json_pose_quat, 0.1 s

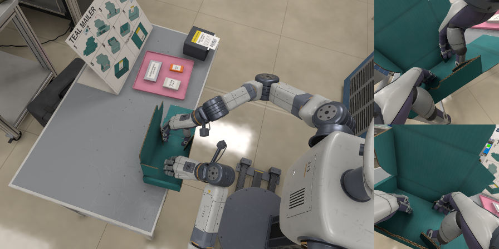R 535 -103 40, 4 35 -94, 100 6 6, 51, tips 14 14 124, 21 79 125, 4 80 125, -13 81 122, -28 83 109. L 478 -22 13, 13 -14 -98, -99 0 -13, 92, tips 15 6 124, 21 -100 126, 4 -100 126, -12 -101 122, -28 -99 105. Base. Camera 435 288 994, 7 -44 -89, -95 -30 7
{"right": {"position": [0.535, -0.103, 0.040], "rotation": [0.107, -0.672, -0.719, -0.142], "gripper": 0.051, "thumb": [0.014, 0.014, 0.124], "index": [0.021, 0.079, 0.125], "middle": [0.004, 0.080, 0.125], "ring": [-0.013, 0.081, 0.122], "little": [-0.028, 0.083, 0.109]}, "left": {"position": [0.478, -0.022, 0.013], "rotation": [0.004, 0.700, -0.708, 0.094], "gripper": 0.092, "thumb": [0.015, 0.006, 0.124], "index": [0.021, -0.100, 0.126], "middle": [0.004, -0.100, 0.126], "ring": [-0.012, -0.101, 0.122], "little": [-0.028, -0.099, 0.105]}, "base": [0.000, 0.000, 0.000]}

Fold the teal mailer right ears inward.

{"right": {"position": [0.538, -0.101, 0.038], "rotation": [0.108, -0.672, -0.719, -0.141], "gripper": 0.053, "thumb": [0.015, 0.013, 0.124], "index": [0.022, 0.080, 0.125], "middle": [0.004, 0.081, 0.125]}, "left": {"position": [0.478, -0.022, -0.001], "rotation": [0.025, 0.700, -0.709, 0.075], "gripper": 0.091, "thumb": [0.015, 0.007, 0.124], "middle": [0.004, -0.096, 0.128], "little": [-0.028, -0.100, 0.105]}}
